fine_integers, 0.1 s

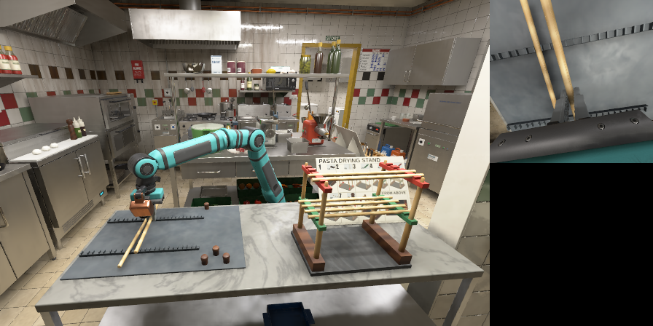R 300 -773 79, 0 0 -100, 30 96 0, 11. Base. Camera 1146 -754 589, -85 40 -34, 42 91 0
29952,-77323,7949,-4682,-31015,-21,1082,0,0,0

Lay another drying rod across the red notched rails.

32699,-72561,13114,-2643,-31244,-26,583,-2,0,-2
